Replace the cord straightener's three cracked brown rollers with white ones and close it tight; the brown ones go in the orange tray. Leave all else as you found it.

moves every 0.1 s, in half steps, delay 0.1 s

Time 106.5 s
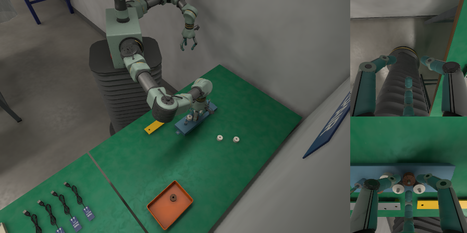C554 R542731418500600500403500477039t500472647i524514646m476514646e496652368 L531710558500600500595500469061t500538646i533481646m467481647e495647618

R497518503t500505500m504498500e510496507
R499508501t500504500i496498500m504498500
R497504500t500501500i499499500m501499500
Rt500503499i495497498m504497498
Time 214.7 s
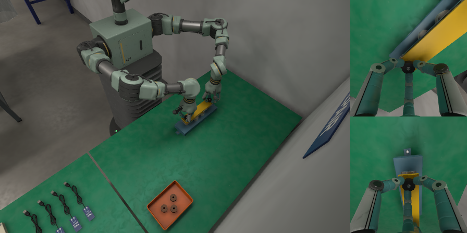C554 R526721407500600499506501600023t500481645i516510645m481508646e460644388 L563721442500600500405500470023t500519646i519492646m484491645e567644511

R495498503502662499500 L499496503499664498500
R495498503502664499500t500506498i494497498m508497497 L498496501499662498500t500494498i492504497m506502498
R495498503500664500500t500499500i499500500m500499500 L498496501499662498500t500501500i499500500m500501500
R495496503500640500500t500498500i501501500m498500500 L498496501502638499500t500502500i501499500m498500500
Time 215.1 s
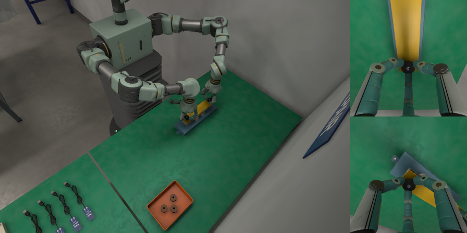C554 R526721408500600499577500564024t500482646i517510646m481509646e460646387 L563721442500600499413500550024t500519646i519491646m483491645e566642511

R497498502500594500500t500497500i502501500m498500500 L498496501502594499500t500503500i502499500m498499500
Rt500496500i503502499m497501499 Lt500504500i503500500m497497500
Rt500494501i505503500m496502500 L496498500t500506500i504499499m495496500
Rt500494500i505503500m496503500 L496498500500508500500t500505501i504498500m495497501
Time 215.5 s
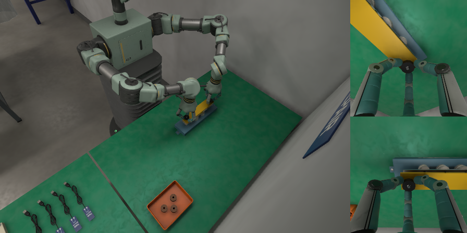C554 R526721408500600499598501519030t500478646i519512646m478511646e460648387 L563721443500600500448500585031t500523646i522489647m481489645e566640510

R496496500t500495501i504502501m498503501 Lt500504501m496497501
Li501498500
hold
Ri501500500
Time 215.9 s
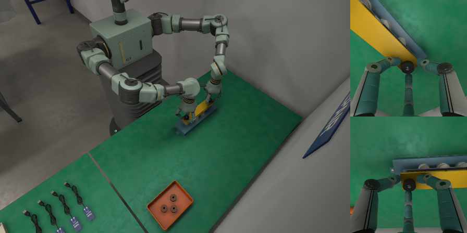C554 R526721408500600499598500517040t500472647i524514646m475514647e460648387 L563721442500600500450500587040t500528647i525487646m476486646e566640510

R497496499500476500500 L496496500500474500500
R497496499500432500500 L496496500500430500500
R497494499500388500500 L496494500500388500500
R497494502500358500500 L498494501500358500500
